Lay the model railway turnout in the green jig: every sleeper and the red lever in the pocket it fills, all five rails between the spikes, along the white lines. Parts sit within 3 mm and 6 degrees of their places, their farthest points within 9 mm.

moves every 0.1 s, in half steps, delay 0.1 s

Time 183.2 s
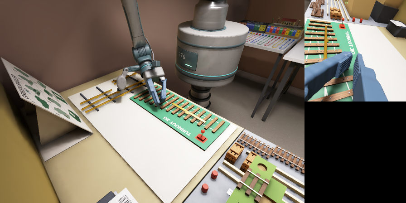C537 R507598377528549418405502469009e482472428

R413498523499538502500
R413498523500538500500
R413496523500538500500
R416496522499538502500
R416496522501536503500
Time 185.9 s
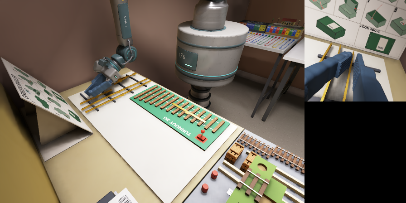C537 R431601395437551441432502573009e478473437

R502520501
R504518499
R505512497
R503508497
R503506499
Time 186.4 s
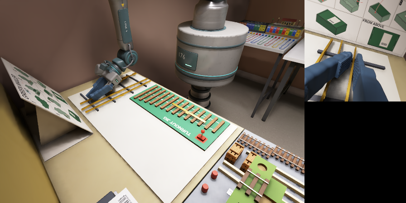C537 R431605395437551441432502573009e477477436

hold
hold
R504500501500500500491
hold
hold
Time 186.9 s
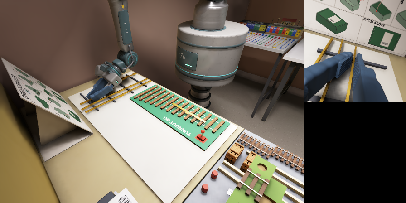C537 R431606395437550440432502573004e477479436

hold
hold
hold
R504478499
R506458500503498499500
R520452496502492501500
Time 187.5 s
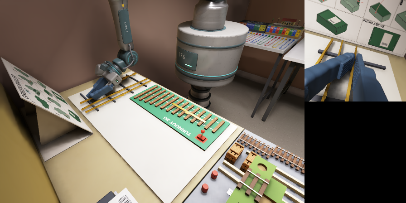C537 R432604395437550441432502573003e477478436

R540462492500482500500
R564476484499474502500
R579486481499466502500
R588496480500462500500
R588498481498460499500
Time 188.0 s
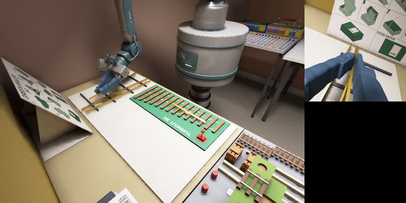C537 R446597392450551429418501558003e479469438

R588498480498460499500
R590500480500462500500
R590500480500462500500
R590500480500462500500
R590498480500460500500
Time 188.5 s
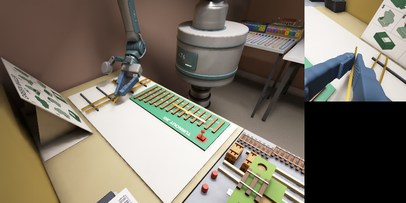C537 R468597387477550417404501527003e478469440

R590498480500460500500
R588500480500460500500
R590500480500462500500
R590498480498462499500
R590498480498462499500
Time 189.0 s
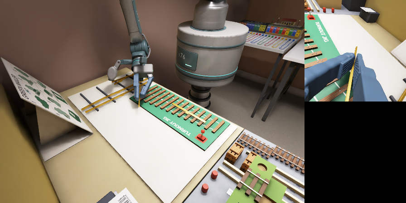C537 R491597382506550414400501493003e479470437

R589500478500462500500
R588498480500462500500
R590498480500462500500
R590498480500462500500
R590498480500462500500
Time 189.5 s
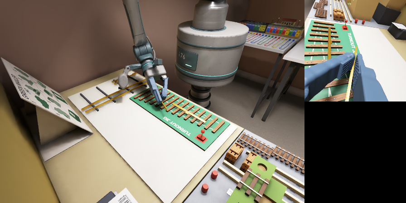C537 R513597377535550420408501460003e483470427

R588498480498462499500
R588498480498462499500
R588498481500462500500
R581498483500466500500
R572498485498470499500
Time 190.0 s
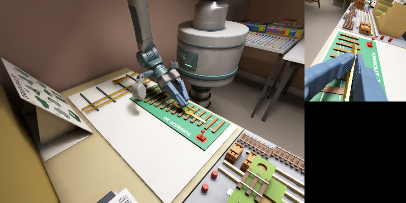C537 R536597372559549436427500432003e492470412

R558500489498476499500
R542502492500482500500
R522502496500490500500
hold
hold
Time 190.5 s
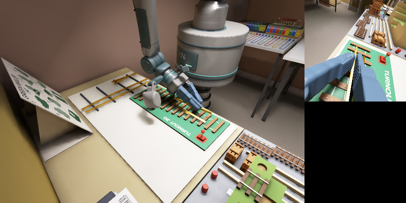C537 R547598370569549447439500421003e500471402

hold
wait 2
R501506503503500499500
R501516504505498497500
R501520504
R499516502
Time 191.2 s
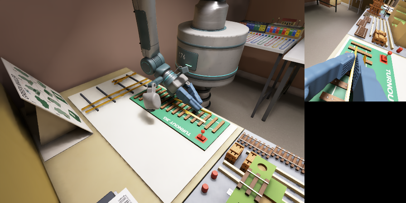C537 R547600370570549448439502421003e499473402

R499510502
R499506502
R501504503
R502502501
hold
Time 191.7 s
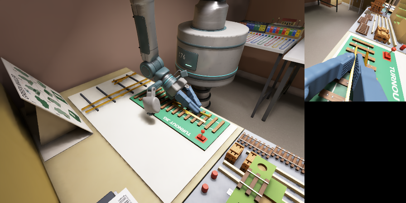C537 R547603370570549448440503420003e498476401

hold
R502498501503500499500
R502496501506500495500
R503496499506500495500
R500498500503500497500
R499500502503500499500
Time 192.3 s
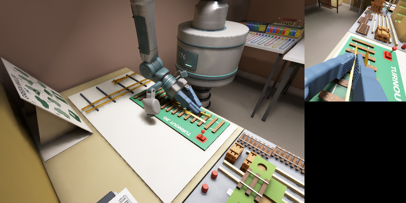C537 R547603370571549450440507421003e499476401

hold
hold
R502500501500500500510
hold
hold
hold
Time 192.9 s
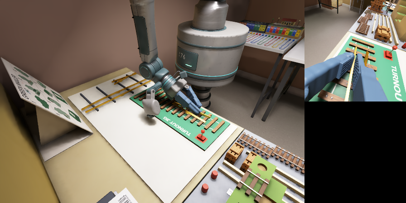C537 R546603369572549450439508421009e499476401

hold
R501502504500500500493
R501500504
hold
hold
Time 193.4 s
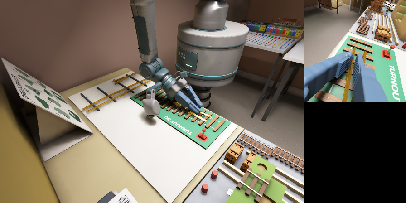C537 R547603370572549450440508421008e499477401

hold
hold
R501498503
R501496503
R503494503
R501492504
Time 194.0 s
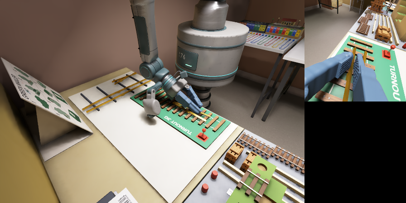C537 R547603370572549450440508421007e499476401

R503492505
R503494505
hold
R501496504
hold
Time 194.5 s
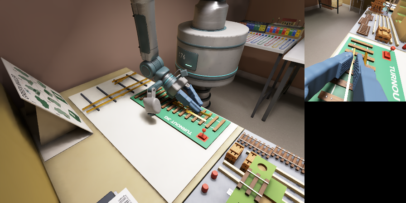C537 R547602371572549450440508421007e499475401

hold
R502498501
hold
hold
R500496500
R500494500
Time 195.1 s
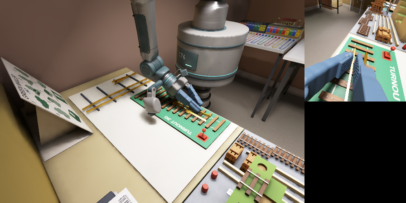C537 R547602371572549450440508421007e499475401

R500490500
R499486502
R499482502
R500482500
R497488501503502505500
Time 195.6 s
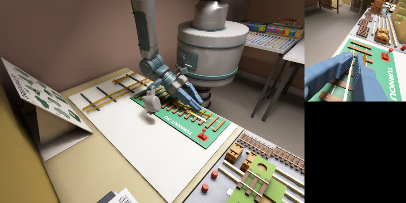C537 R547599371572549450440508421007e499473402

R493494502507504511500
R489496501512504516500
R485498500516506522500
R484500499517506526500
R484500499518506529500
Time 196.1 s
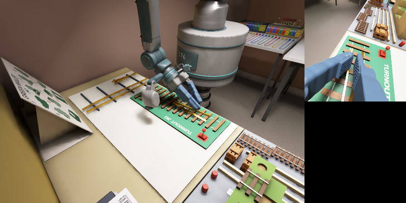C537 R545598370564560452436507423007e504464402

R482500498520508529500
R482498498520508529500
R483498501517506526500
R485498502516506524500
R487498500513504519500
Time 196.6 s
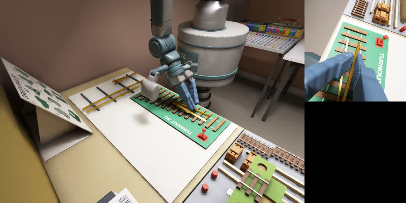C537 R540599370544581461430503428007e515451401

R492498500508504513500
R496498501504502508500
hold
R501498503
hold
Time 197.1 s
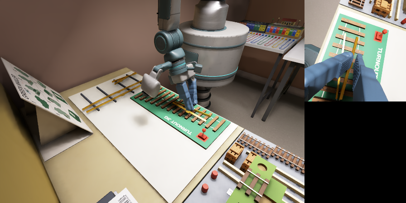C537 R538599370534588466428500430007e521447400

R501500504
R501506504504500501500
R500514506506502500500
R501516504
R499512504
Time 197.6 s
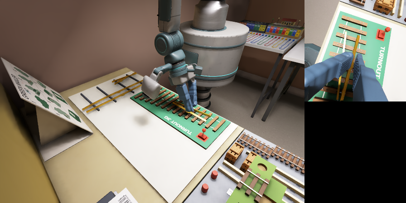C537 R538601370533589468428502431007e521449399

R499508504
R501504503
hold
R501500503
hold
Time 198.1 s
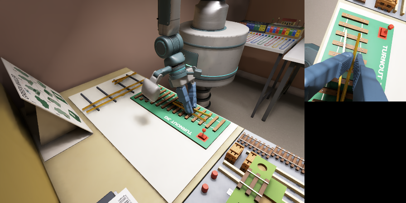C537 R538603371534589468428502431007e520451398

R501500503
R503500503
hold
R503500505
hold
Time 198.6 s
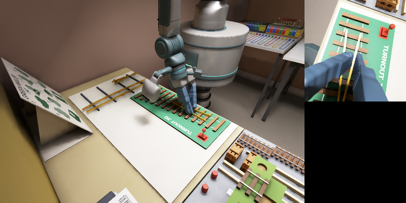C537 R538604371534589468428502431007e520451397

R499498502
R498498499
R498498499
hold
hold
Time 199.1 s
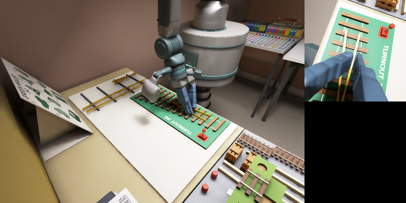C537 R538604371534589468428502431007e520452397

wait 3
R499496504
hold
hold
R501498503
hold
R501496503
R501492503
R499484502
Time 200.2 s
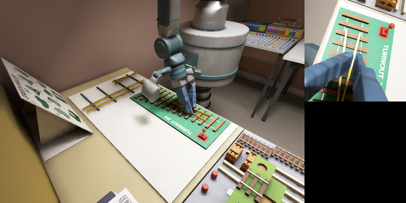C537 R538603371534589468428502431007e520451398

R499476502
R496472507498496499513
R488476517499490497500
R476480528497484495500
R465486539495476494500
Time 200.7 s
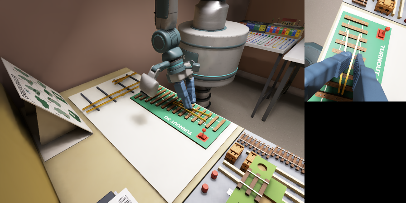C537 R536598373536588469431502428018e520447401

R458490548494470494500
R452496554494468494500
R450498558494466492500
R450498558496464492500
R451498556497464491500
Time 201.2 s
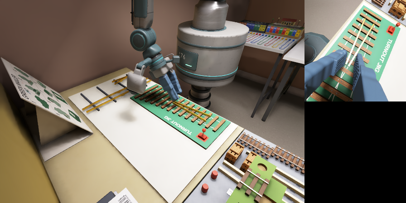C537 R524597385549583475454501411020e506449412

R451500556497464491500
R448500557497464491500
R450498558499464491500
R451498556499466491500
R451498556499466491500
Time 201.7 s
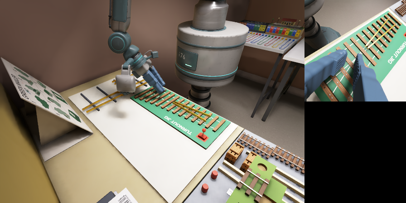C537 R510597399562578491484501401020e495455420

R451498556499464491500
R452498554501464490500
R452498554503464490500
R452498554503464490500
R452498554501464490500
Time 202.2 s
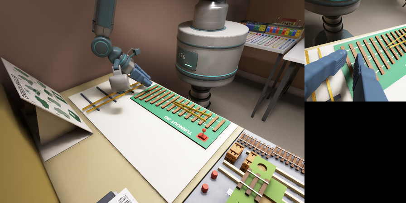C537 R497597413569572511516501401020e488463424

R452500552501464490500
R452498552503464490500
R452498552505464491500
R452498552505466491500
R452498552505466491500
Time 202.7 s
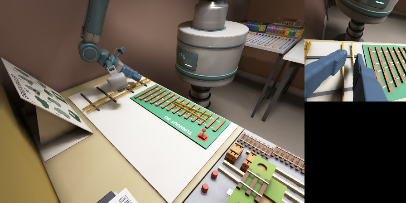C537 R483597427568565535546500411020e483472426

R452498554507464492500
R452498554507464492500
R455500549506466494500
R458502546506468494500
R467504538506472495500
